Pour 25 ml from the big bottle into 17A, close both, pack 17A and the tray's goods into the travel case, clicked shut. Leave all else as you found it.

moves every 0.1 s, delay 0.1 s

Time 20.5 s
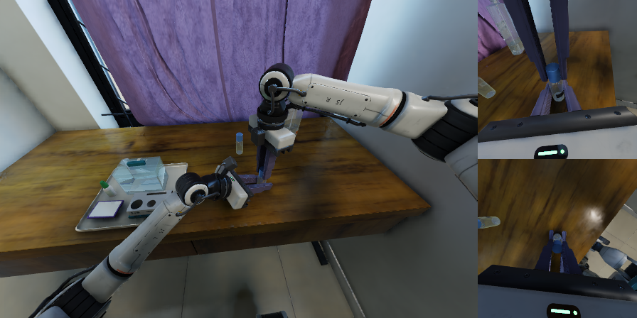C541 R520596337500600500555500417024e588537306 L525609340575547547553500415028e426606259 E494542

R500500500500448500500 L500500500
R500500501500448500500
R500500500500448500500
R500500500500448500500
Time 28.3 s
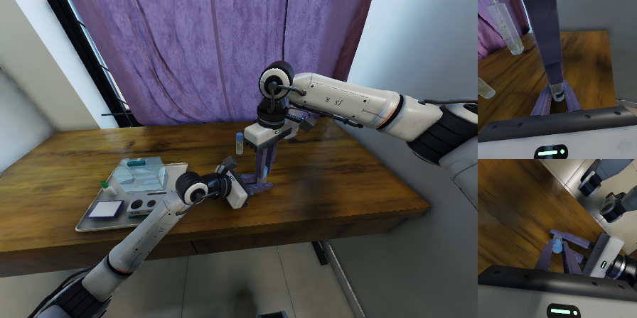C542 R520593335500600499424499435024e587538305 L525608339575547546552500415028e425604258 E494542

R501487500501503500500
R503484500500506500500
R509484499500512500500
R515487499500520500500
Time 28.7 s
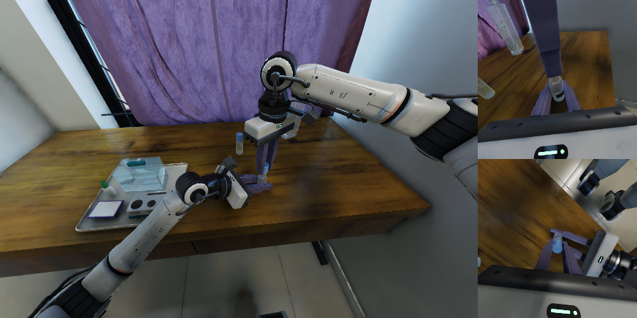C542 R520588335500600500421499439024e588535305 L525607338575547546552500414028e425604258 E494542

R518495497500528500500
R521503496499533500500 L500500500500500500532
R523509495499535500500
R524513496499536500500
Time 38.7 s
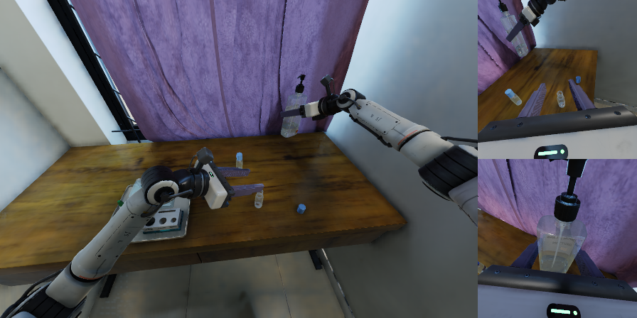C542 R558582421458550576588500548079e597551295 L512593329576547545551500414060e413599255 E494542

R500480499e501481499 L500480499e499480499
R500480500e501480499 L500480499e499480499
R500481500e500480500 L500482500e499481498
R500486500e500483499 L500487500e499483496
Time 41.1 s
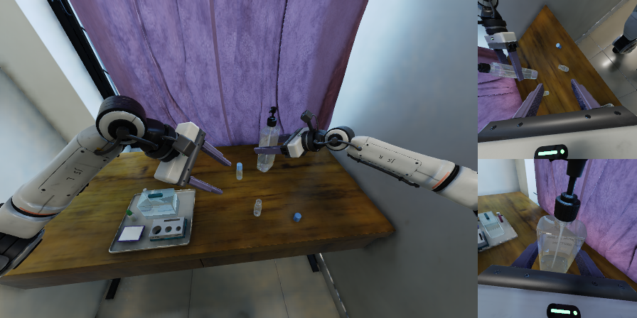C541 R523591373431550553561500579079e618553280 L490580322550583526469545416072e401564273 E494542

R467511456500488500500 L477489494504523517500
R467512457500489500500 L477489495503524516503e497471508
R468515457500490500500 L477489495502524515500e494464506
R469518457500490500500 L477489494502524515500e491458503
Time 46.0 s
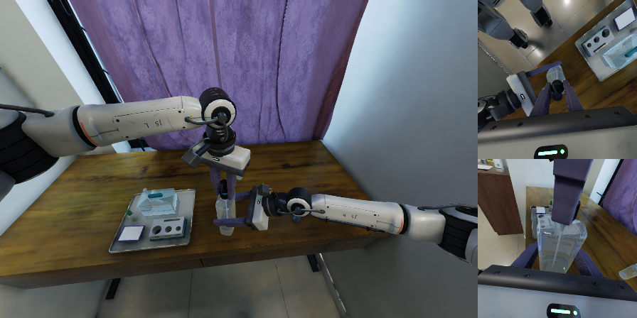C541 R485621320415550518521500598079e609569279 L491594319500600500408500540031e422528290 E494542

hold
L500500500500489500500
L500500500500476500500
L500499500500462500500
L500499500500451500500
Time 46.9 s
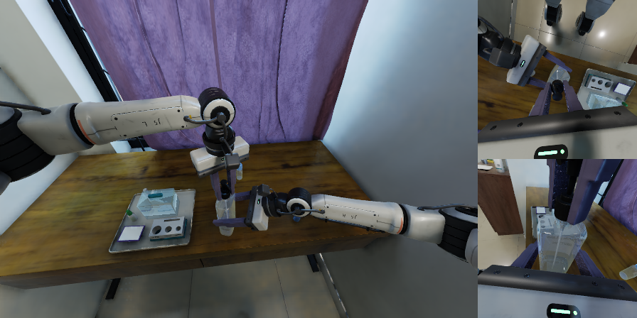C541 R485621320415550518521500598079e609569279 L492594319500600500419500442031e422526290 E494542

L500499500500448500500
L500499500500448500500
L500500500500448500500
L499500500500447500500e502493500
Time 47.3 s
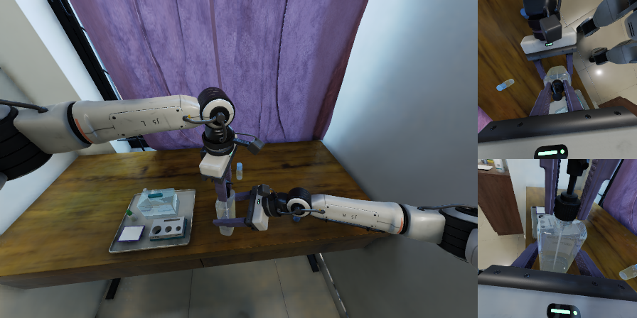C541 R485621320415550518521500598079e609569279 L492594319501600500485501401031e422525290 E494542

L499499500499447500500
L499499499499448501500
L500499499499448501500
L500500499499448501500
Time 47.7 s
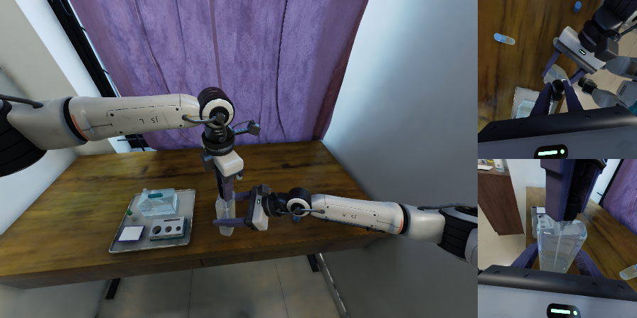C541 R485621320415550518521500598079e609569279 L492594319501600501561500421031e422523289 E494542

L500500499499448500500
L499499499499448500500
L500499499499448500500
L500499499499448500500
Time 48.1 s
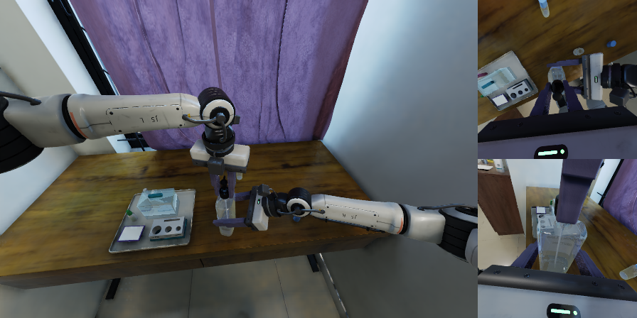C541 R485621320415550518521500598079e609569279 L491594319500600501599500489031e422522289 E494542

L500499499499448500500
L500499499499448500500e504493500
L500499499499448500500
L500499499499448500500
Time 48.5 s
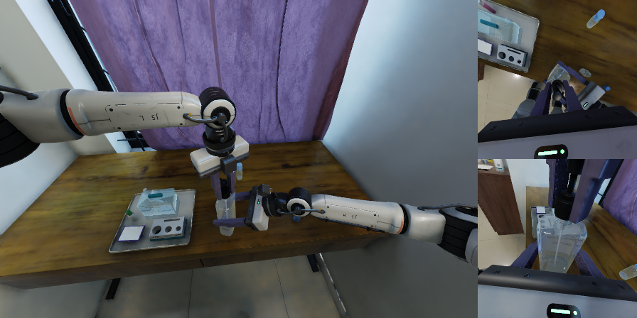C541 R485621320415550518521500598079e609569279 L491594319500600501577499563031e423519289 E494542

L500499499499448500500
L500500499499450500500
L500500499499459499500
L500500499499471499500
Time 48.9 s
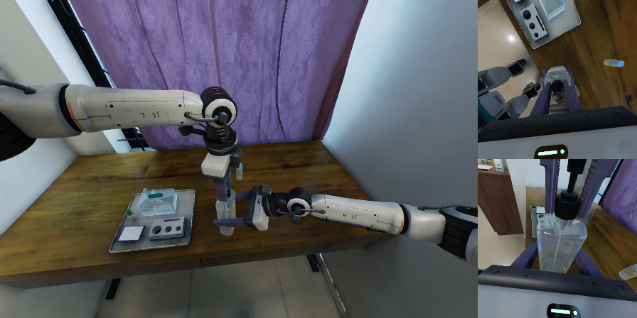C541 R485621320415550518521500598079e609569279 L491594319499600501512499599031e423517289 E494542

L500500499499484500500
hold
hold
hold
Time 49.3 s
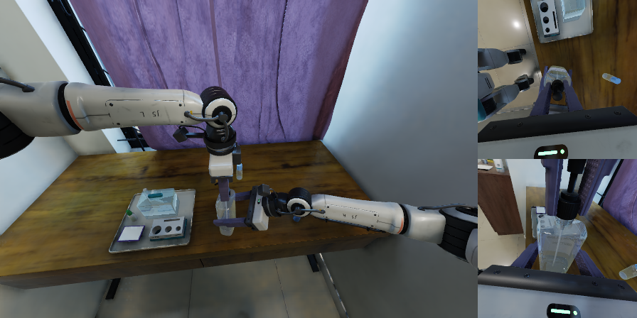C542 R482626323416550520523500597079e605575280 L488599322499600501494499600031e420522293 E494542

L500500499499500500540
L500500499499500500540
L500500499499500500540
L500500500499500500539
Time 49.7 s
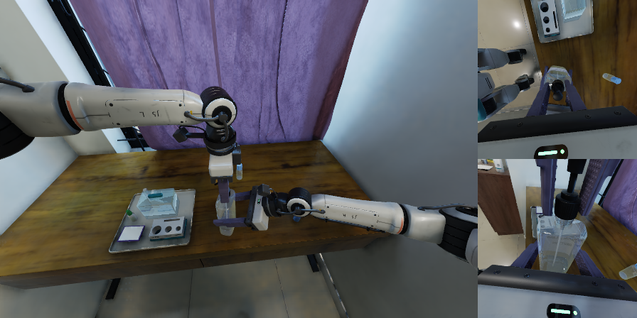C542 R482626323416550520523500597079e605575280 L488599321499600500494500600050e420522293 E494542

hold
hold
hold
hold
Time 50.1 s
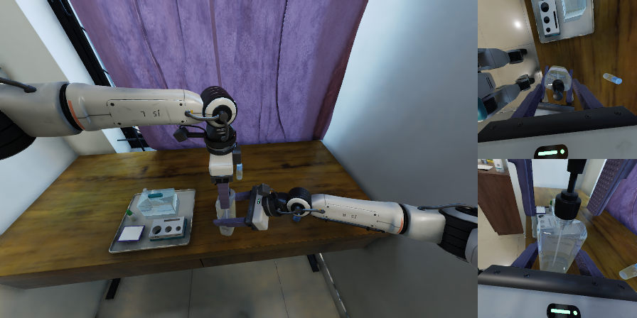C542 R482626324416550520523500597079e605575280 L488599322499600500493500600078e420522293 E494542

L500500500500506500500
L500500500500516500500
L500500500500529500500
L500499501500542500500
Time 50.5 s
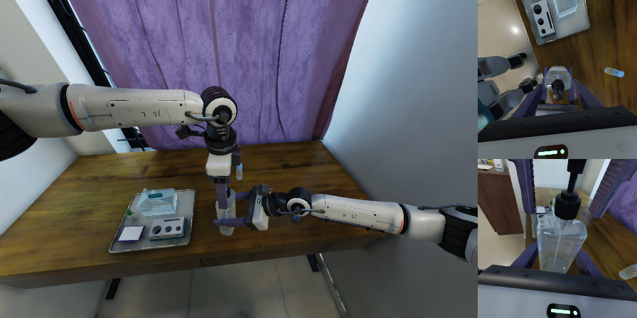C542 R482626323416550520523500597079e605575280 L489599322499600500511501599078e420523293 E494542

L500499501500549499500
L500500500500551499500
L500501500500551500500e499502500
L500500500501551500500
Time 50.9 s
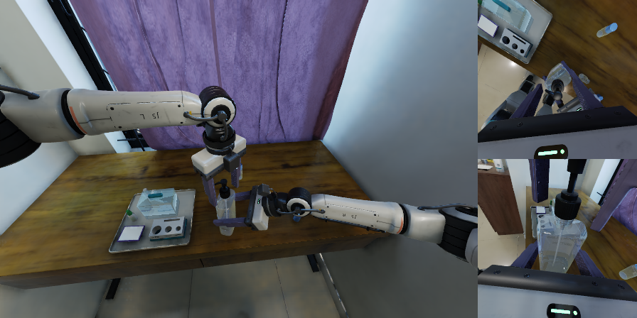C541 R485621320415550518521500598079e609569279 L491594319500600500580500559078e423519289 E494542

L500499500501551500500
L500500500500551500500
L500501500500551500500
L500500500500551500500
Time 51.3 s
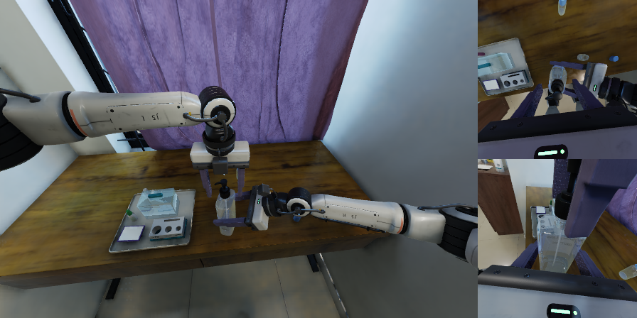C541 R485621320415550518521500598079e609569280 L491594319500600500600500495078e422521289 E494542

L500499500500551500500
L500500500500551500500
L500501500500551500500
L500500500500551500500
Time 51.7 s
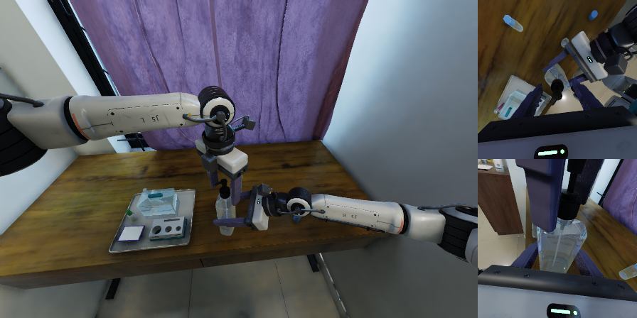C542 R482626323416550520523500597079e605575280 L488599322500600500565500424078e418529294 E494542

L500500500500551500500
L500500500500551500500
L500500500500551500500
L500500500500551500500e500500500
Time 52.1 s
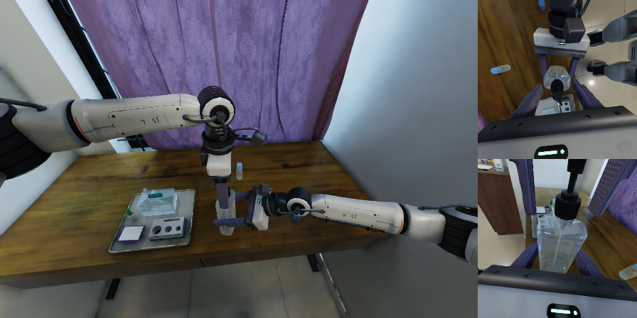C541 R485621320415550518521500598079e609569279 L491593319501600500494500400078e422525290 E494542

L500500500500551500500
L500500500500551500500
L500500499500551500500
L500500500500552500500
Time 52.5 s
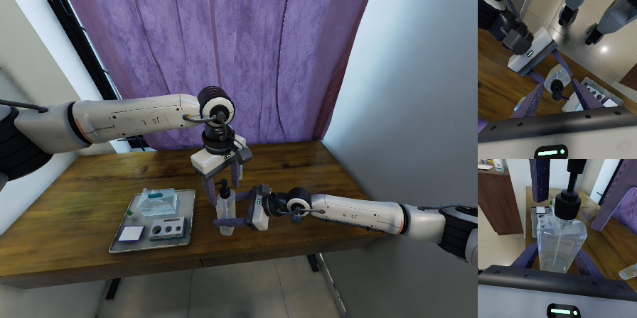C542 R482627324416550520523500597079e605575280 L488599322501600500418500443078e418532294 E494542

L500500500500552500500
L500500500500551500500
L500500500500551500500
L500500500500551500500
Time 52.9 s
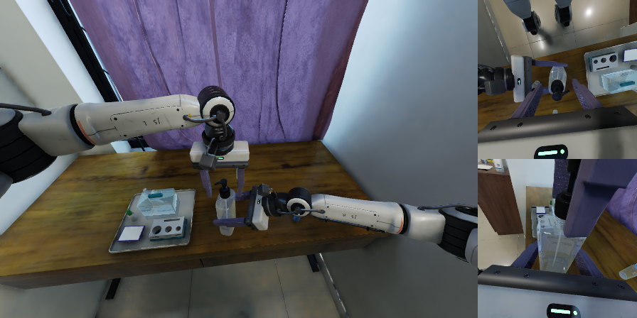C542 R482626323416550520523500597079e605575280 L488599322501600499400501508078e418533294 E494542

L500500500500545500500
L500500500501535500500
L500500500501522500500
L500500500500509500500
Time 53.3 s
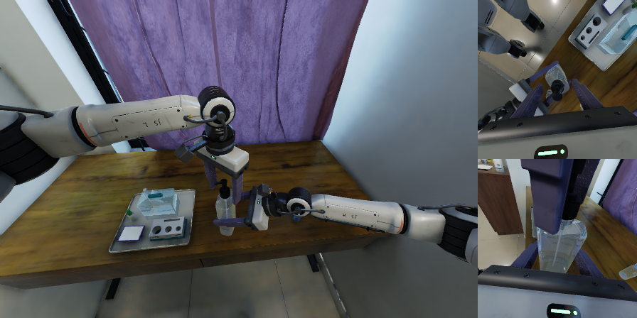C542 R482626323416550520523500597079e605575280 L488599322500600500424500564078e418534294 E494542

hold
hold
L500500500500500500460
L500500500500500500460
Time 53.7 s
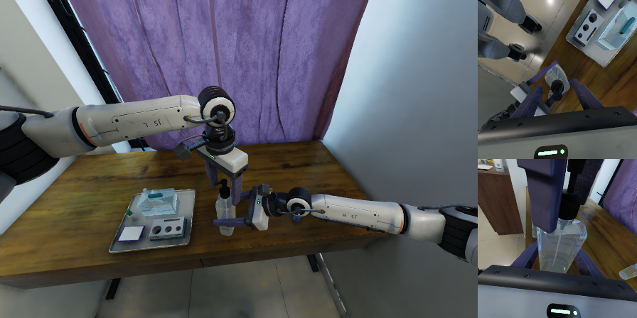C542 R482626323416550520523500597079e605575280 L488599322500600499426500568078e418534294 E494542

L500500500500499500460
L500500500500499500460
L500500500500500500460
L500500500500500500462
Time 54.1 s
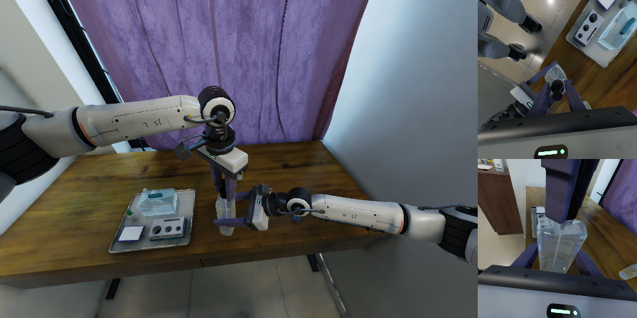C542 R482626323416550520523500597079e605575280 L488599322500600499426501567038e418534294 E494542

hold
hold
hold
hold
L500500500500495500500
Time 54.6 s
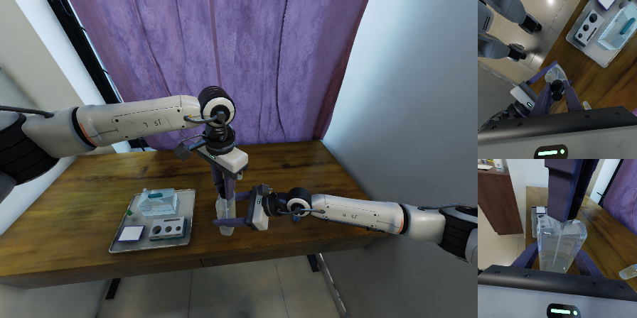C542 R482626323416550520523500597079e605575280 L488599322500600499426500567031e419534294 E494542

L500500500500484500500
L500499500500471500500
L500499500500459500500e501494500
L500499500500452500500
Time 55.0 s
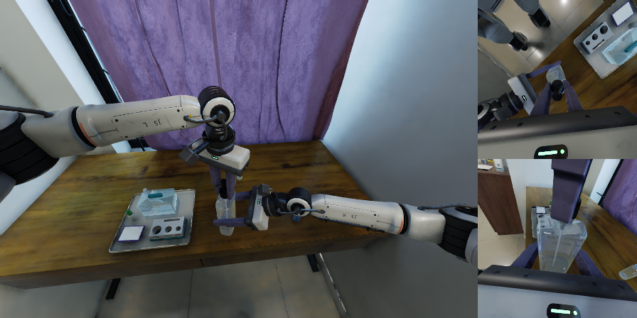C542 R482626324416550520523500597079e605575280 L488599322500600500405501531031e418533294 E494542

L500500500500449500500
L500500500500449500500
L500499500500449501500
L500499500499449501500
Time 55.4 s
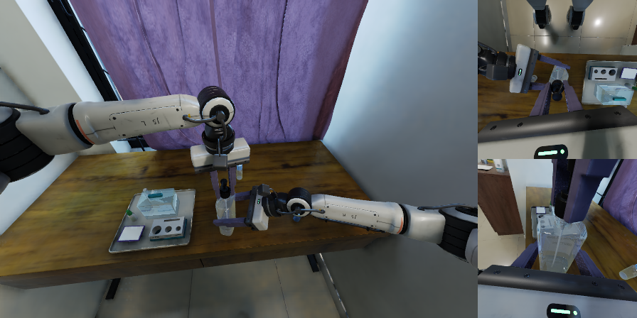C541 R485621320415550518521500598079e609569279 L492594319501600500407501463031e422526290 E494542

L500500500499450500500
L499500500500450500500
L499499499500449500500
L500499500499449501500
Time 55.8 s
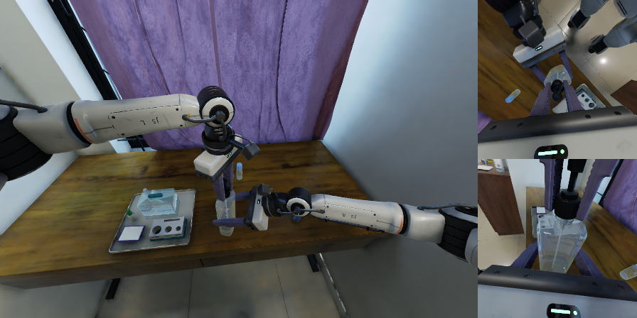C541 R485621320415550518521500598079e609569280 L492593319501600501460501408031e422526289 E494542

L500499500499449501500
L500500499499449500500e502494500
L499500499499449500500
L499499499499449500500
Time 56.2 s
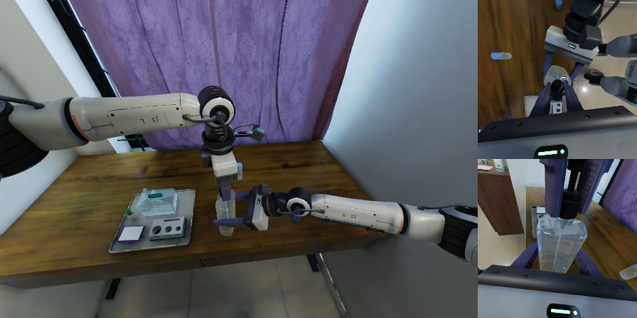C542 R482627323416550519523500597079e605575280 L489599322501600501544501410031e418529294 E494542

L500499499499450500500
L500499499499450500500
L500499499499449500500
L500499499499449500500
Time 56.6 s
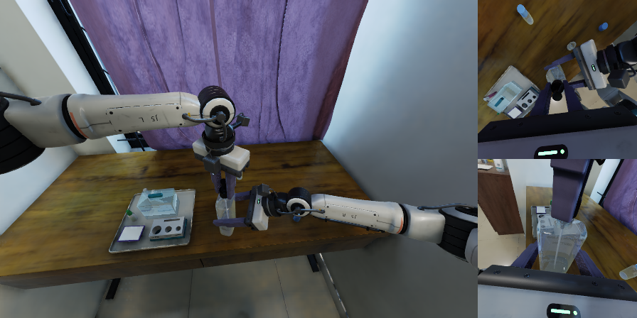C541 R485621320415550518521500598079e609569280 L491593319500600502591500459031e422522289 E494542

L500499499499449500500
L500499499499449500500
L500499499499450499500e501492499
L500499499499455499500
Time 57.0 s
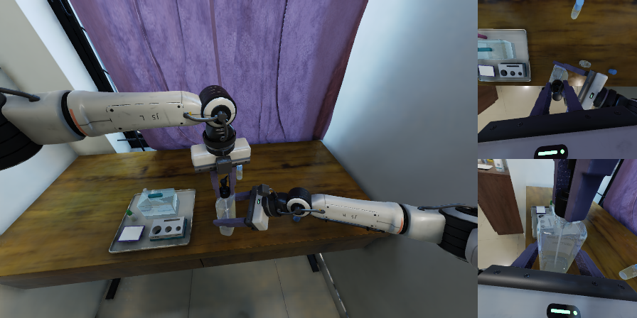C541 R485621320415550518521499598079e609569279 L491593319499600501594500535031e422520289 E494542

L500500499499465500500
L500500500499479500500
L500500500500491500500
hold
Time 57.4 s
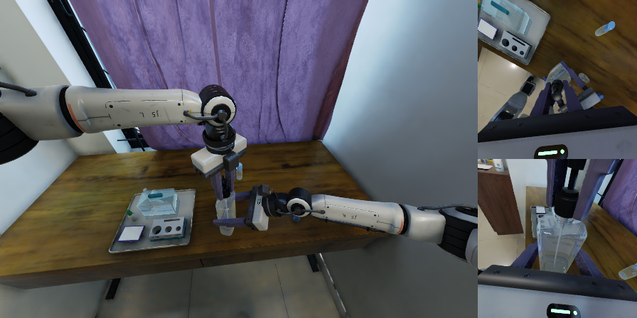C542 R482627324416550520523499597079e605575280 L488599322500600500570500571031e419524293 E494542

hold
hold
hold
L500494499500502500500
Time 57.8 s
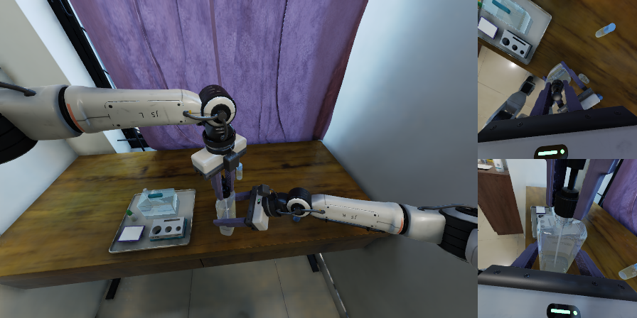C542 R482627324416550520523499597079e605575280 L488599322500600501570500572031e419524293 E494542

L500485499500503500500
L500471500500506500500
L500458501499509500500
L500449500499511500500
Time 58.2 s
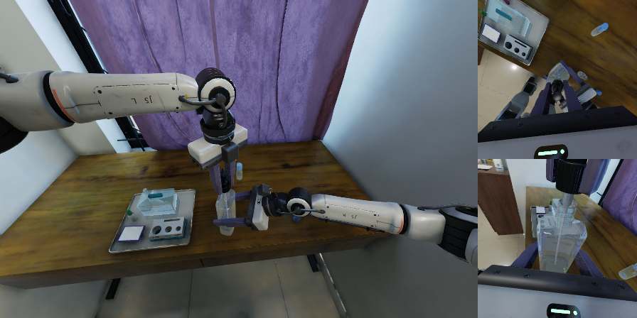C541 R485621320415550518521500598079e609569279 L491584319500600500574500568031e423515288 E494542

L500443500500512501500
L500440500500512501500
L500440500500512500500
L499442499500512500500
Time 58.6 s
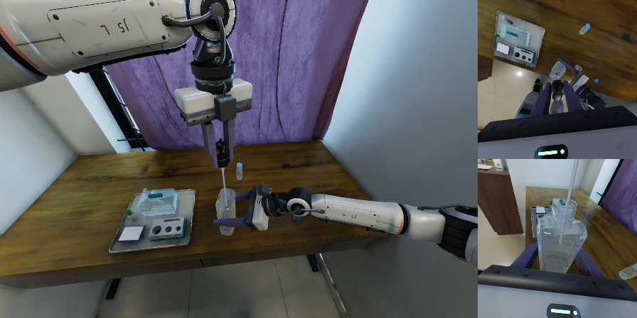C542 R482627324416550520523499597079e605575280 L488564322500600500586500552031e422510290 E494542

L495447498500511500500e509468486
L487458497500509500500e499466481
L478470494500507500500e488476482
L468486491500504500500e474484481
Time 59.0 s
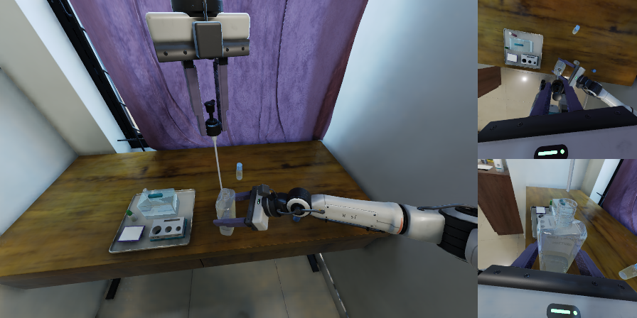C542 R482627324416550520523499597079e605575280 L484542321500600500593500537031e424497283 E494542

L460498489e464492481
L456502488
L455504487
R500498500 L459504488
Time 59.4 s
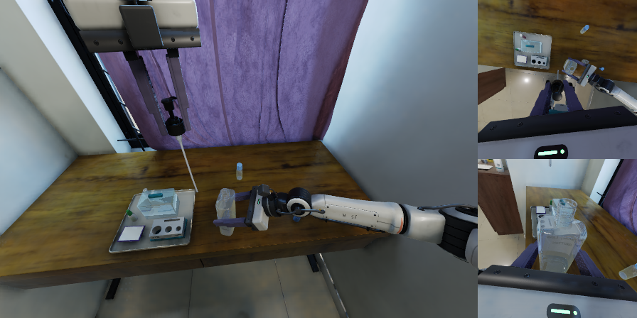C541 R485621320415550518521500598079e609569279 L470535312500600501593500537031e413488271 E494542

R500496500 L466503490
R501494502502499500500 L476502493
R502492504503499500500 L486501496
R504491506505498500500 L494501498
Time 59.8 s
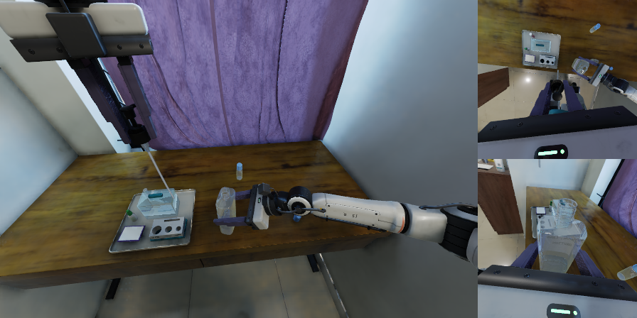C541 R485619321415550518520498598079e609569280 L456536308500600500593500537031e400491265 E494542

R506490508508498499500
R508490511511497498500 L500500500
R509490513513496498500
R512492516515496498500
